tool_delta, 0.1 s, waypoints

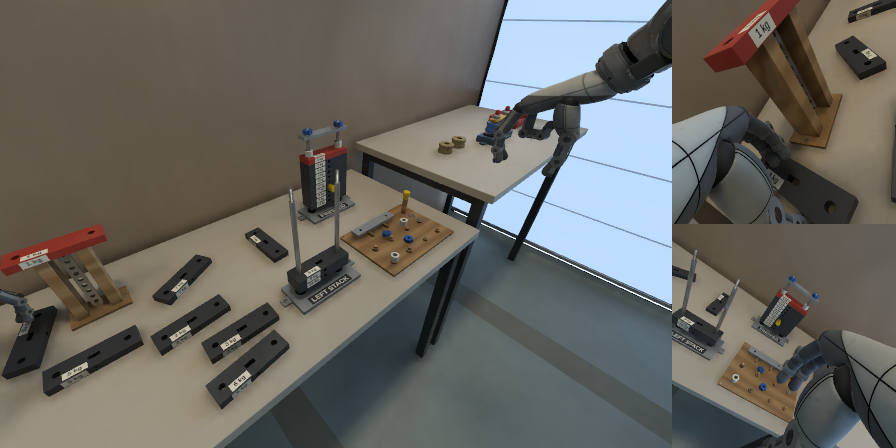R 322 203 464, 0 100 0, -59 0 81, 61, tips 12 12 134, 26 90 136, 7 90 136, -11 43 71. L -648 506 331, 8 100 0, -5 0 -100, 62, tips 12 -12 134, 25 -89 135, 7 -90 135, -11 -44 72. Base. Head -11 36. Camera 575, 0 59 81, 100 0 0

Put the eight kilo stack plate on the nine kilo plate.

R500500500500500500501t500500501i499501500m500500500r500500500 L497496500499496527499t500500500m500500500r500500500 B500500500 E499500
